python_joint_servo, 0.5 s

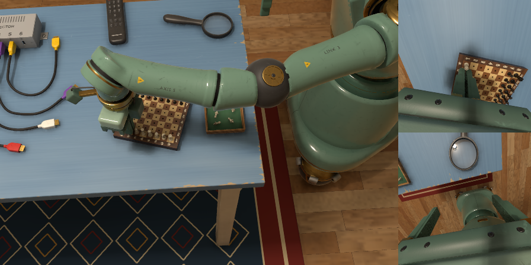R joints 141 4 -89 104 -94 104 -113, 409 54 914, 0 0 -100, 0 -100 0, 110. L joints 111 27 -70 37 117 -124 36, 733 341 813, 0 0 -100, -29 -96 0, 3. Torso joints 104. Camera 583 780 1600, -1 -47 -88, -100 6 -2
right.servo_j([2.467, 0.070, -1.559, 1.817, -1.634, 1.808, -1.976])
right.gripper.move(0.110)
left.servo_j([1.931, 0.466, -1.226, 0.650, 2.051, -2.172, 0.622])
left.gripper.move(0.003)
torso.move(0.104)

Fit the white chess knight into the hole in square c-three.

left.servo_j([1.968, 0.454, -1.221, 0.628, 2.080, -2.226, 0.646])
left.gripper.move(0.000)
